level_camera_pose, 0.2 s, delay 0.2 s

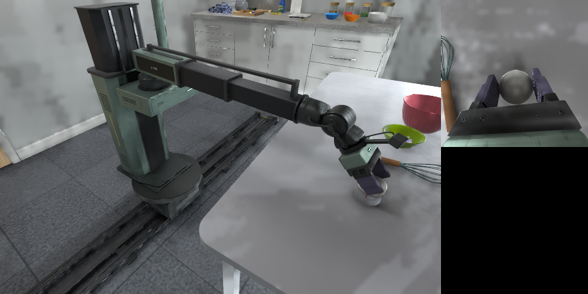R 387 434 445, 53 71 -47, -66 0 -75, 61. Camera 496, -1 58 81, 100 2 0
R597608361553571453434500425061

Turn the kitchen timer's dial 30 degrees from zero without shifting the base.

R597609361545571446423500436051
